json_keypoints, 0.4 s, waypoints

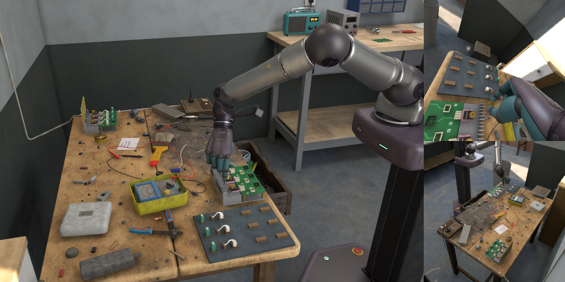R 584 -49 111, 0 0 -100, 42 91 0, 1, tips 15 36 124, 16 59 126, 7 45 63, -10 43 56, -22 41 51. Base. Camera 860 867 714, -22 -86 -46, -97 25 -1
{"arm": {"points": [584.3, -48.8, 231.5, 579.8, -58.6, 111.5, 588.8, -39.0, 111.5], "thumb": [15.2, 35.7, 124.0], "index": [16.0, 59.5, 125.7], "middle": [6.5, 45.0, 63.0], "ring": [-10.0, 43.1, 55.7], "little": [-21.8, 41.5, 51.2]}, "base": [0.0, 0.0, 0.000]}

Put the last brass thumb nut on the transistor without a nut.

{"arm": {"points": [559.3, -151.4, 208.7, 559.4, -161.4, 88.7, 559.1, -141.4, 88.7], "thumb": [16.2, 47.0, 120.2], "index": [17.8, 47.6, 121.8], "middle": [6.5, 44.5, 62.9], "ring": [-10.1, 43.4, 55.5], "little": [-21.1, 40.6, 52.1]}}
